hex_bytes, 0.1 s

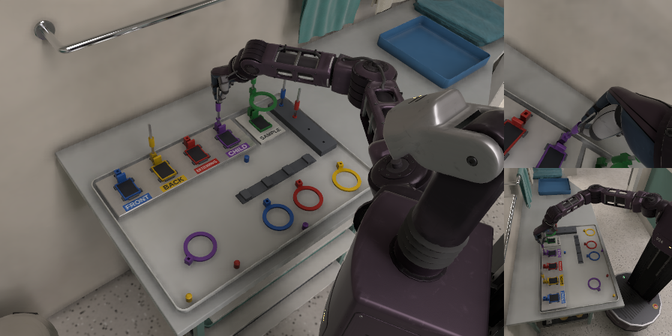R -34 791 919, -11 99 -8, -57 0 82, 0, tips 13 31 105, 14 46 105, 5 36 59, -8 34 53, -18 33 48. Base. Camera 1684, 5 76 65, 100 -7 0

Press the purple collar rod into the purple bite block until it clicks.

80880080E800800800FFD800800800800800800800800800800800800800800800800800800
